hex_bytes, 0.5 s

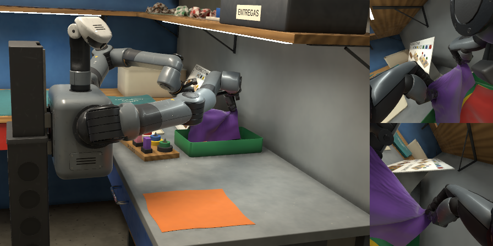R 216 404 1917, 29 88 37, -11 -36 93, 0, tips 14 41 122, 23 46 123, 6 54 122, -14 43 56. L 61 403 1858, 42 89 19, -12 27 -96, 0, tips 17 -36 123, 24 -50 125, 6 -45 123, -14 -43 56. Base. Camera 549, 1 24 97, 100 -5 0

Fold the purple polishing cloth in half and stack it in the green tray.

8537E18D084C7FE7E0FF180080080080080080080080080080080080078D8088C77C980A7EBFFF800800800800800800800800800800800800800800800
